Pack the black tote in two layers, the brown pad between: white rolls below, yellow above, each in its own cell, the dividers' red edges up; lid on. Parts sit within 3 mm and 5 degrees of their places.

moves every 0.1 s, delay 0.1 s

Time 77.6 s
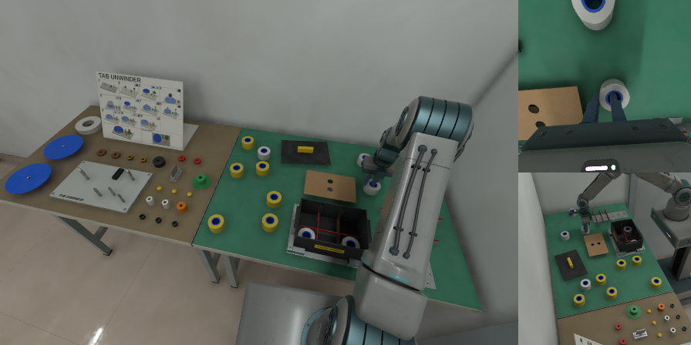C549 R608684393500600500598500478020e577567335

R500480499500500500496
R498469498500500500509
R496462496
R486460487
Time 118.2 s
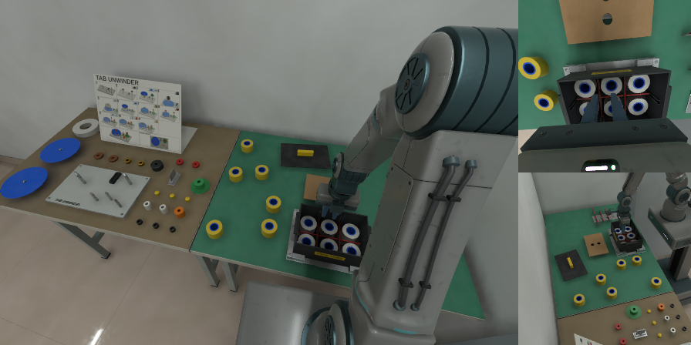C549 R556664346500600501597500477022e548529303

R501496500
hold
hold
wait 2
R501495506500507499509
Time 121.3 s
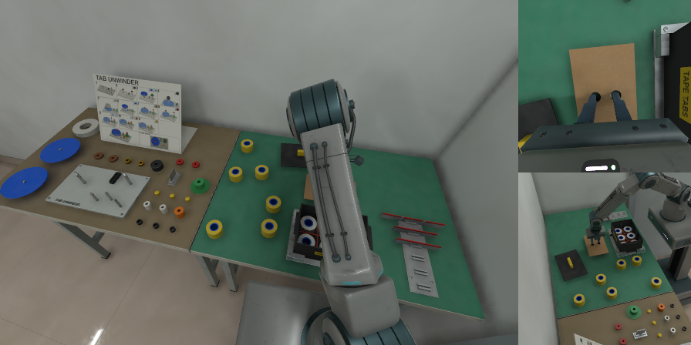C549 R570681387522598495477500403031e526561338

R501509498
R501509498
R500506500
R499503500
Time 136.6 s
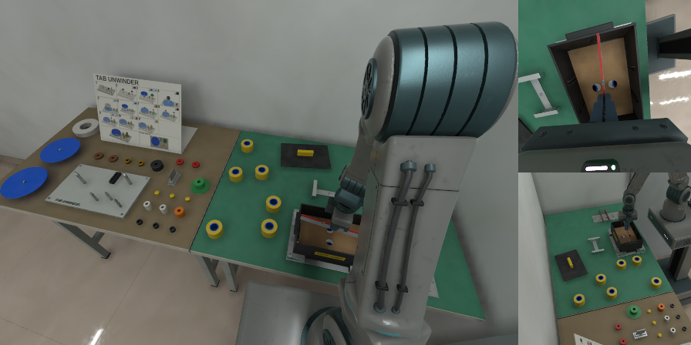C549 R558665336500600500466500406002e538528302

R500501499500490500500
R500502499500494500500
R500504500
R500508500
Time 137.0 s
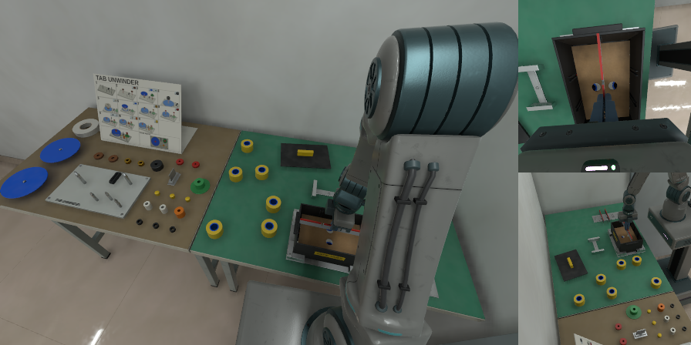C549 R558666336500600500477500403002e539529302

R500511500
R500515500
R500519500
R499518500
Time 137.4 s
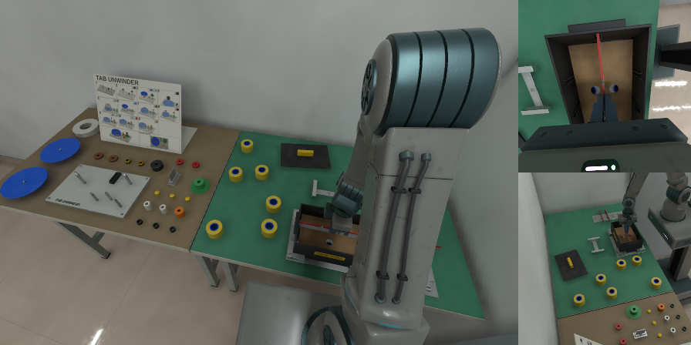C549 R558672336500600500477500403002e541531307

R499513500
R500507500
hold
hold
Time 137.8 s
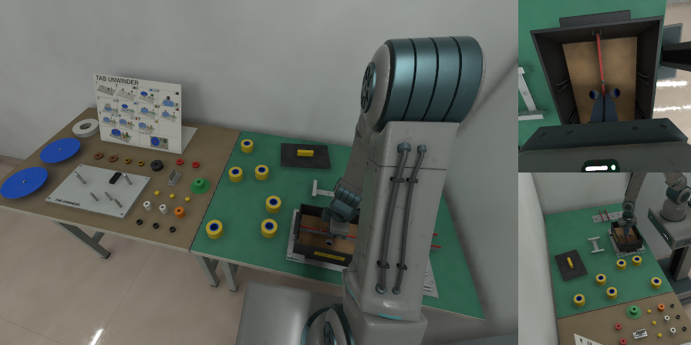C549 R558677336500600500477500403002e543535313

R500500500500500501512
hold
hold
hold
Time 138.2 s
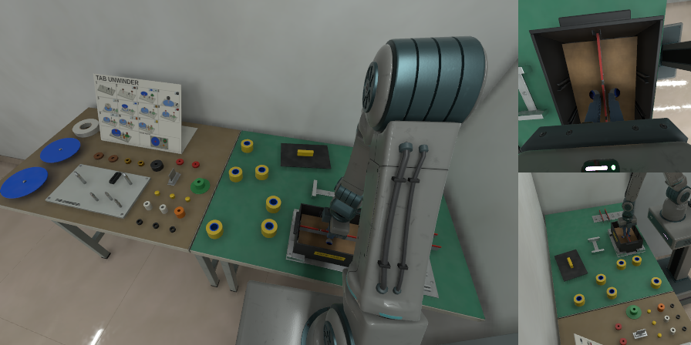C549 R558677336499600500477500403014e544535313

R500498500500500500516
R501491500
R502482499
R507472499
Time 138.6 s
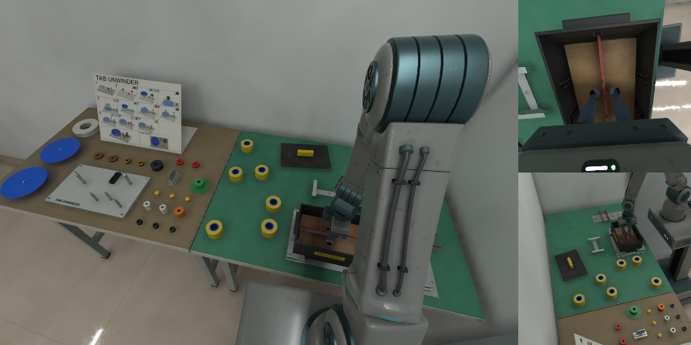C549 R558674336499600500477500403030e543534311

R514466499
R529468499
R544475498
R554489498
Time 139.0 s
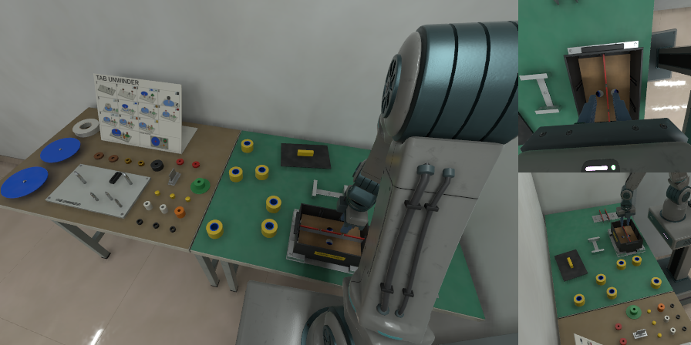C549 R567661336499600500477500403030e542527299

R557502498
R558511498
R557514498
R556515498
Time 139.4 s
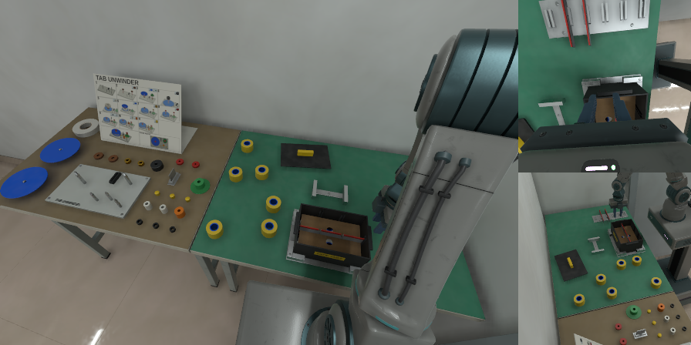C549 R592662335499600500477499403030e553529302

R554515498
R548515498
R543514498
R536514498
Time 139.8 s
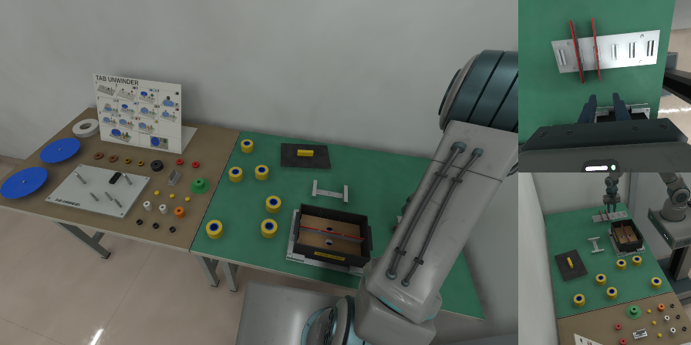C549 R614669334499600500477499403030e568537310

R530514499
R523514499
R516513499
R509511499
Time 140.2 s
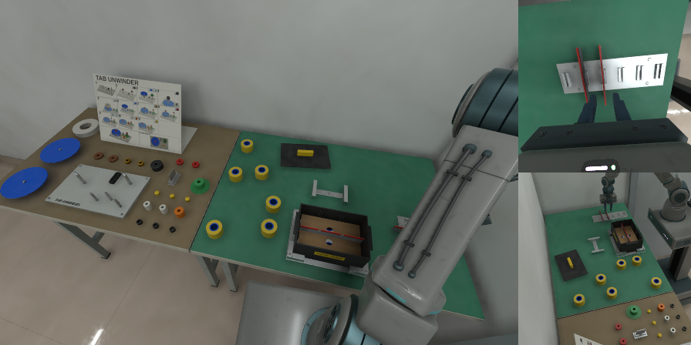C549 R626675333499600500477499403030e578544313

R504508500
R501504500
hold
R500500500
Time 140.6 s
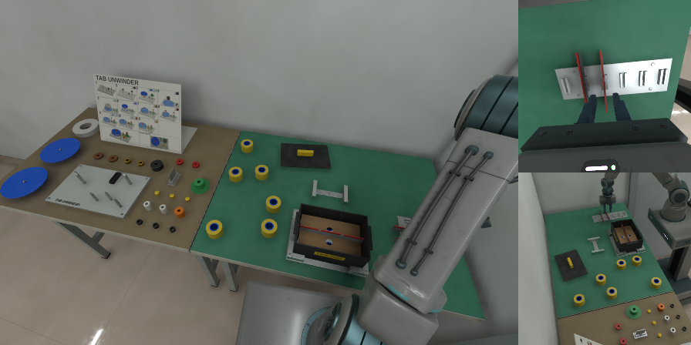C549 R628677333499600500477500403030e582547315

R500500500
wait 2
R500506500
R500512499500500499500
R500515499
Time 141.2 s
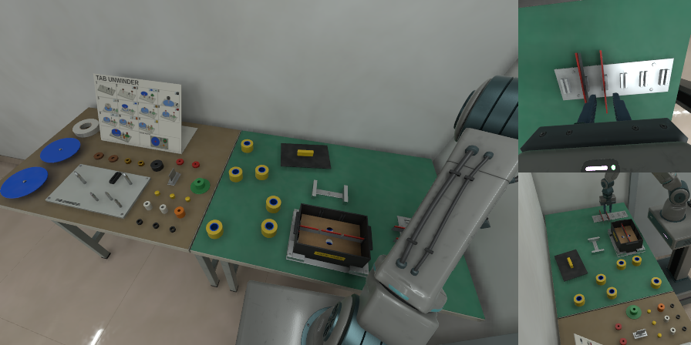C549 R628679333500600500477500403030e582547315

R499514500
R500513500
R500512500
R500508500
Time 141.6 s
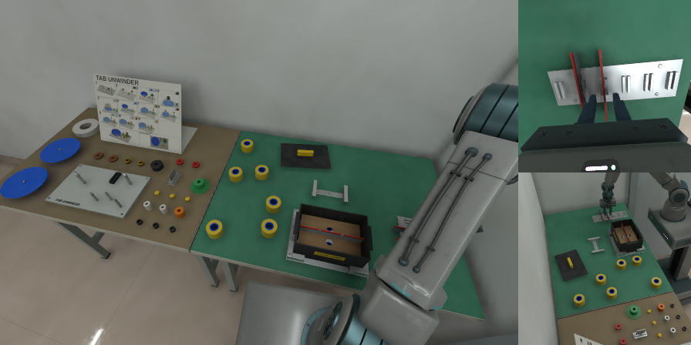C549 R628685333500600500477500403030e585551317

R500504500
R500502500
hold
hold
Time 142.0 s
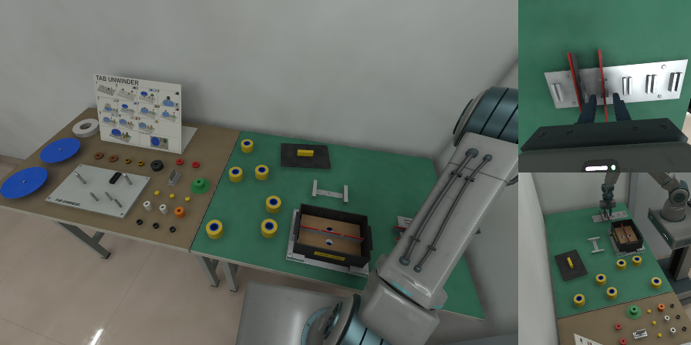C549 R628687333500600500477500403030e586552318

R500500500500500500470
hold
hold
hold
hold
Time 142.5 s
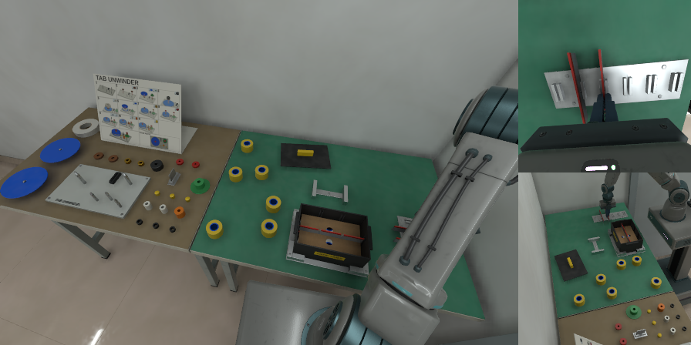C549 R628687333500600500477500403002e587552318

hold
R500491500500499500500
R499480500500497500500
R497469500500493500500
R493463500500488500500
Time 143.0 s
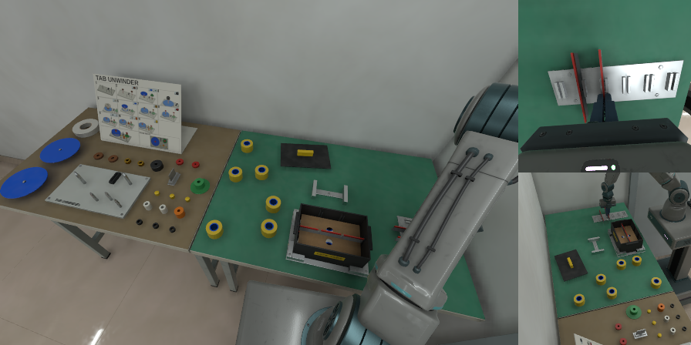C549 R627683333500600500479500402002e584550316

R482459500500482500500
R468458500500477500500
R456465500500475500500
R448476500499475500500
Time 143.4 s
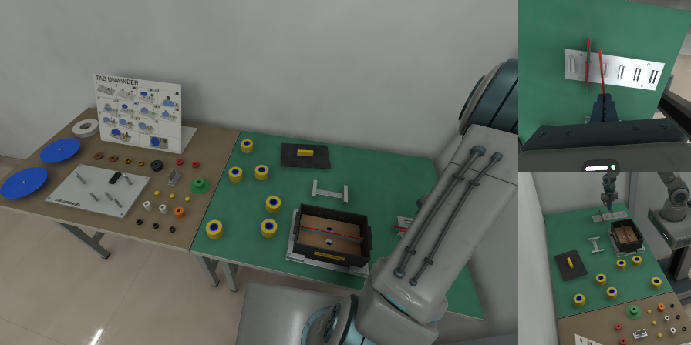C549 R620666333501600501504501400002e573537307

R444486501499475500500
R441491501500474500500
R440493500500474501500
R441493500500475501500
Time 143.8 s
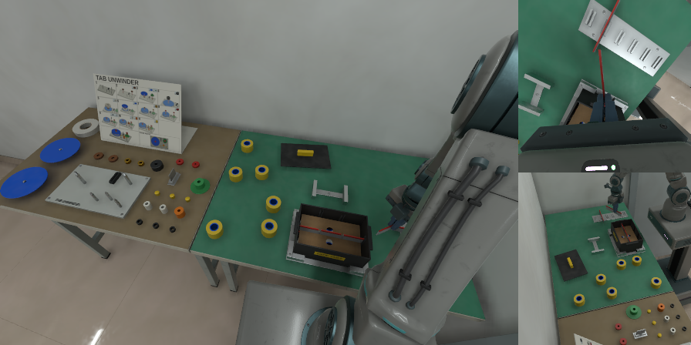C549 R596658334501600501542500409002e560528297

R442494501500475500500
R444495501500476500500
R449497501499478501500
R454499501499481501500
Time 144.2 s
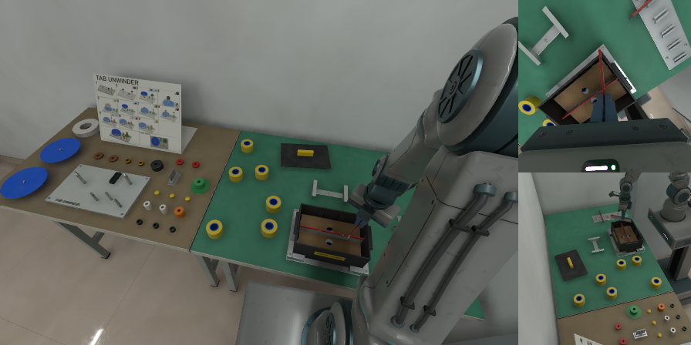C549 R571656334501600501572500431002e550524290

R461502500500484500500
R467504500500486500500
R474506500500489501500
R481509500500493501500
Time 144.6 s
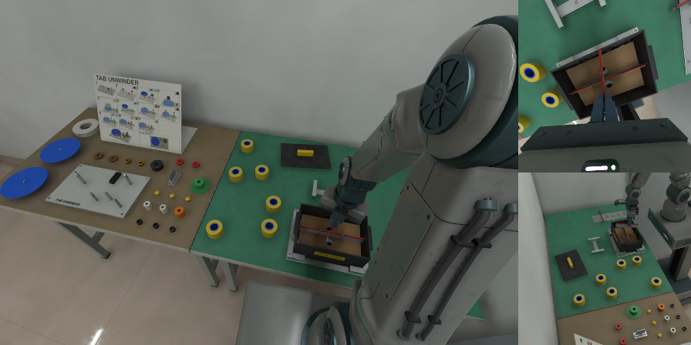C549 R554656334501600500588499452002e545523288

R489509500500496500500
R495507501500498500500
R499504500
R500502500
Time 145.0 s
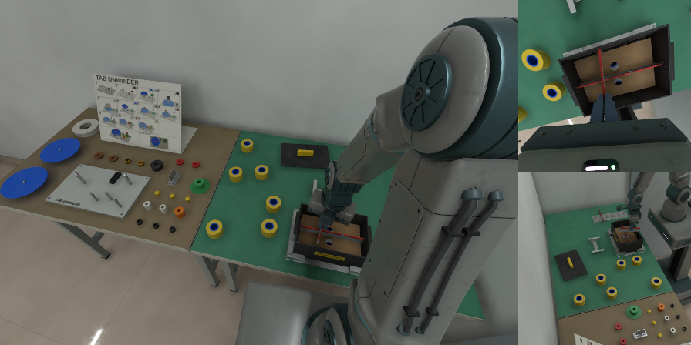C549 R548660334500600500591500459002e543524292

hold
hold
hold
R501504502
R500508503
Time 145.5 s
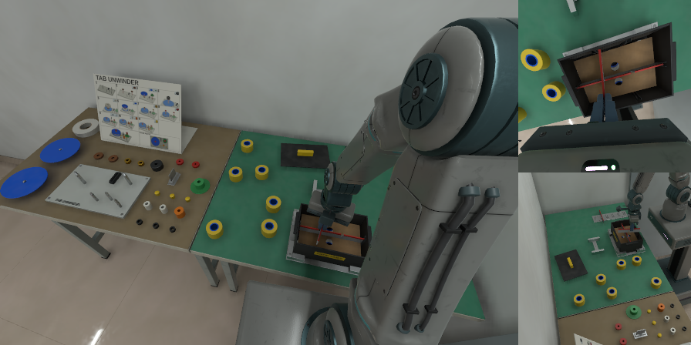C549 R548661334500600500591500459002e543524293

R500511502
R500511500500499500500
R501507499500494500500
R501503499500489500500
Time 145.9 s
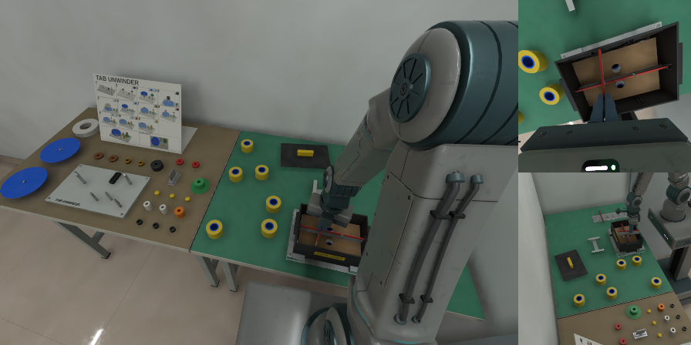C549 R548665335500600500591500459002e544526298

R502501500501487500500
R502501500500488500500
R501502500500492500500
R500504500
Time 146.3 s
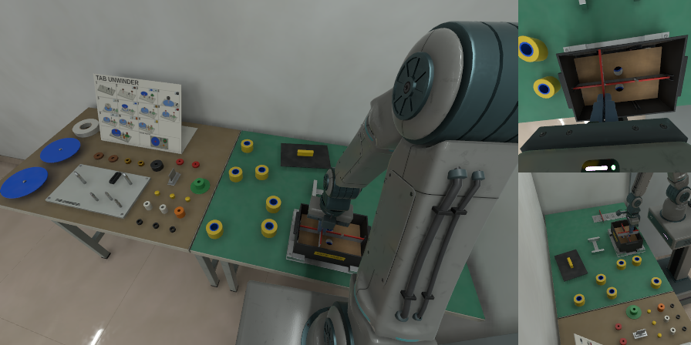C549 R548666335500600500597500476002e545527299

R500508499
R500512499
R500516500
R500518500
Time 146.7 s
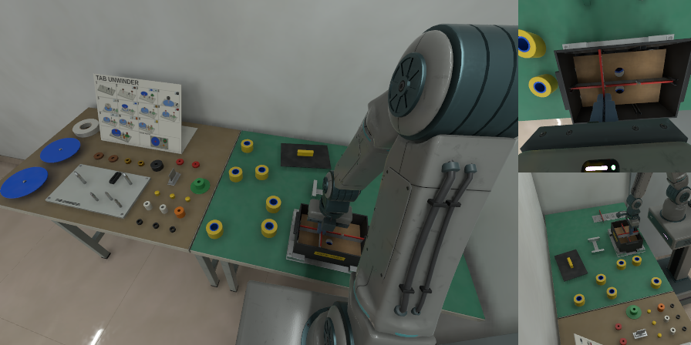C549 R548669334500600500598500478002e546529302

R500517500
R500513500
R500507500
hold
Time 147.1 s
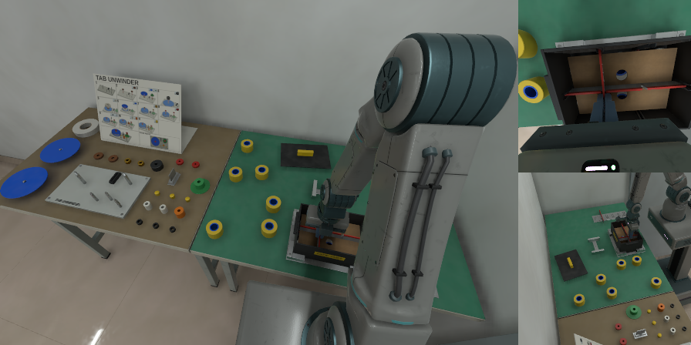C549 R548676334500600500598500478002e546533310

hold
R500501500500500500512
hold
R500500500
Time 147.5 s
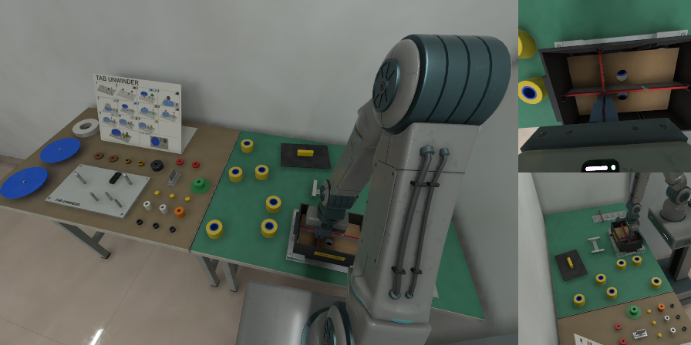C549 R548677334500600500598500478014e546533311

hold
R500498500500501500516
R501491500500503500500
R503482500500507500500
